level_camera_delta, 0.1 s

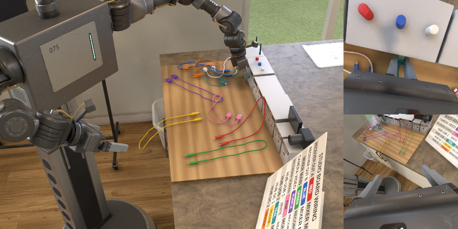R -211 670 763, 51 66 55, 73 0 -68, 110. L 300 964 1511, 31 95 2, 8 0 -100, 17. Base. Camera 1028, -4 62 79, 100 6 0

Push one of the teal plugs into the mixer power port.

R499500500 L498499500500500500510 B500500500
